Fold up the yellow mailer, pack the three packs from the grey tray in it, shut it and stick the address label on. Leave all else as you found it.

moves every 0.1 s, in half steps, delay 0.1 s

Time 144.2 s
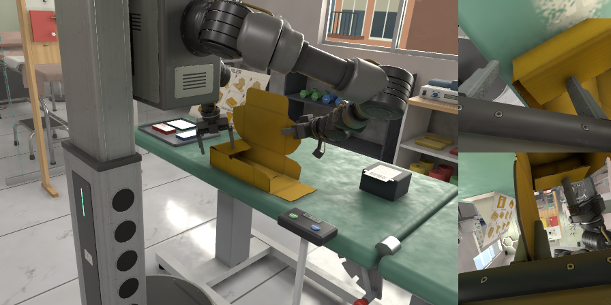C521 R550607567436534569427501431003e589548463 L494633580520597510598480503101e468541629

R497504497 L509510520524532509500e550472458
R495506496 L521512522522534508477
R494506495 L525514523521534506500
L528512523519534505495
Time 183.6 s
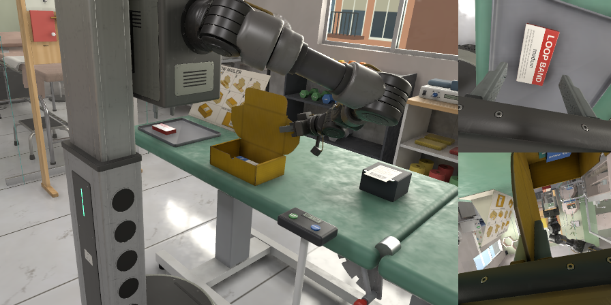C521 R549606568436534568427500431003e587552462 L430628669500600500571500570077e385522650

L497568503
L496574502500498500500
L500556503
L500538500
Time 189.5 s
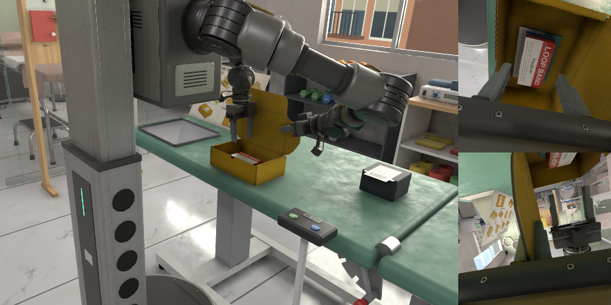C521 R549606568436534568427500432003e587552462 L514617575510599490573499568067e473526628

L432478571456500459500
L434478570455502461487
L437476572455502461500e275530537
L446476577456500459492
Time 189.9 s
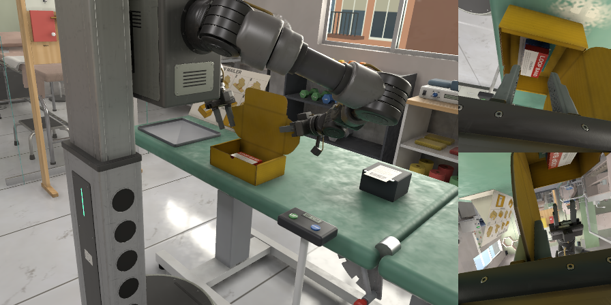C521 R549606568436534568427500431003e587552462 L500612590535585462573500568040e428533650

L467476586457498458500
L490476592457500458491
L509474597457500460500
L520476596460500463500
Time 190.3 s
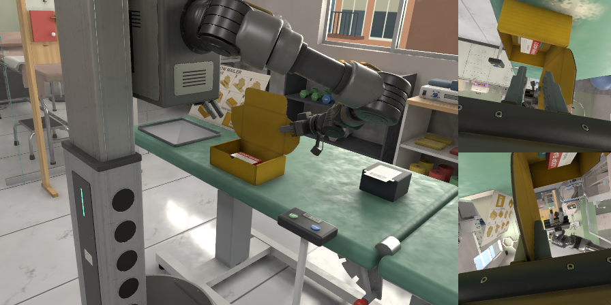C521 R549605568436534568427500432003e587552462 L493607606556557440573500568023e397538650

L538482587473500473500
L559490570
L580496544
L589500518
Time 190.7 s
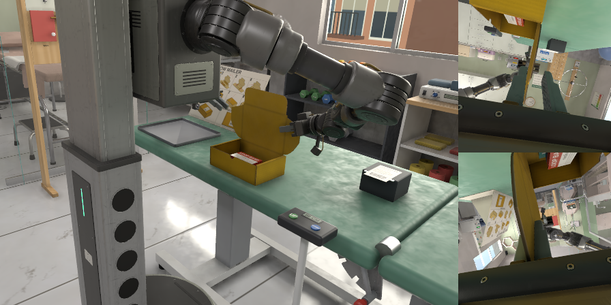C521 R549605568436534568427500431003e587552462 L500603623564534431574500568023e401543649

L582502478e569510497
L565500447500498500508
L525500438
L487500443500498500517
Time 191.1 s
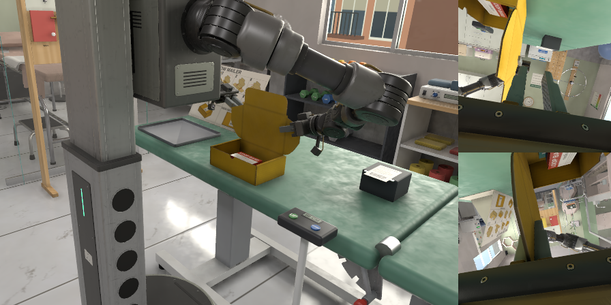C521 R549606568435534568427500431003e587552462 L516603621564534431574500568023e415545649

L465500451
L465500448500500500513
L488504439
L514508429500502500495
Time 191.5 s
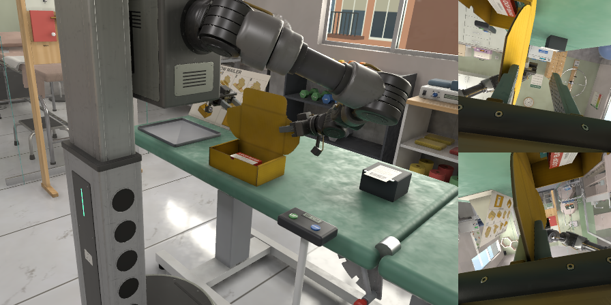C521 R548606568434534567429500430003e587552462 L512603611565534432573499569053e409547648

L541514427
L555518439500500500478
L546514462e546516491
L524506489500498500480
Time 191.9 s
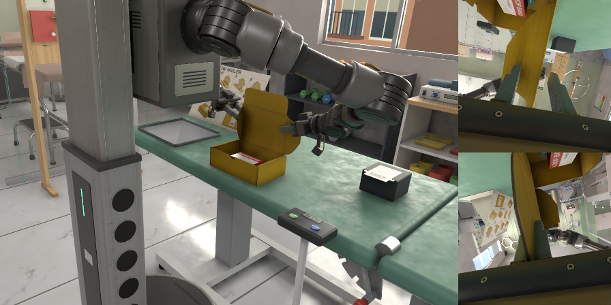C521 R549605568436534568427500431003e587552462 L518605597564534431574500568034e415552647

L510504503
L506504505500500500482
L506504502
L504502498
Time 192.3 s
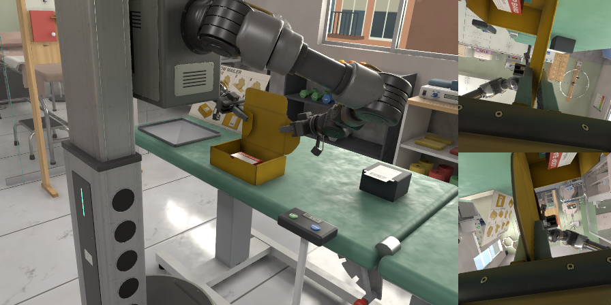C521 R549605568436534569427500432003e587552462 L522606596564534431573500568007e418552646

hold
hold
R497498500500500500526
R498498499
R500498497
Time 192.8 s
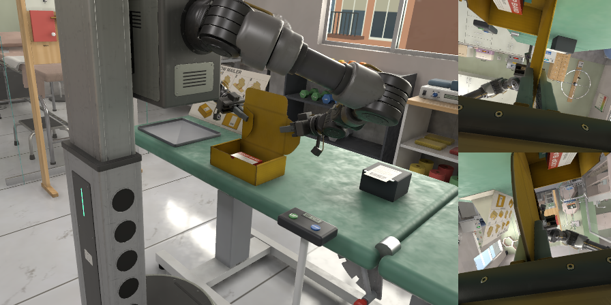C521 R549605568436534568427500432006e587552462 L522606596563534430574500567007e419552646

R510498490500500500513
R537496463
R566494435500500500497
R584494418
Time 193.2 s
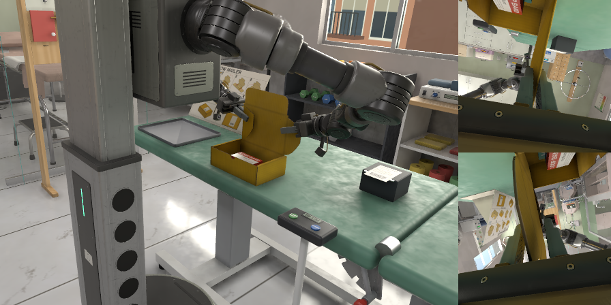C521 R553605563436534569427500432025e588551459 L522606596564534430574500567007e419552646

R587492427
R588492476
R580494531500500500500
R523496573
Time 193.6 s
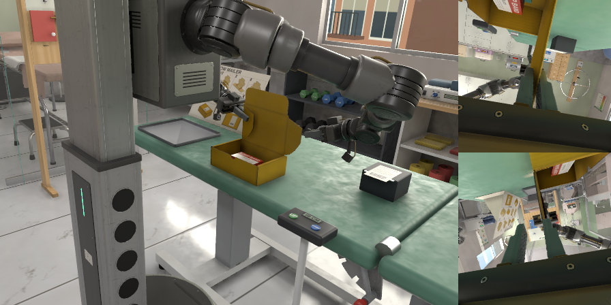C521 R571603553436534569427500432026e589545451 L522606596564534431574500568007e419553646

R466498580500500500506e501510560 L502502501
R436500541
R438498497500500500515
R444500468
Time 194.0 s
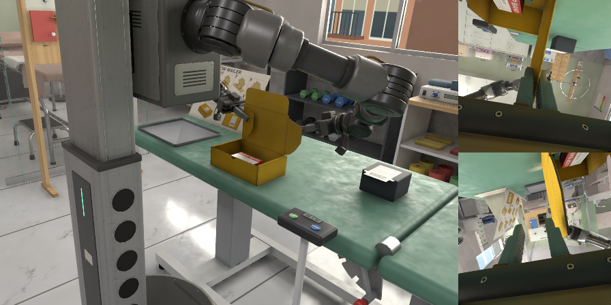C521 R566603565435534568427500431038e589547462 L522606596564533431574500568007e419552646

R444500468500500500513
R435504491500500500500
R430508520500500500494
R430514546 L504502508
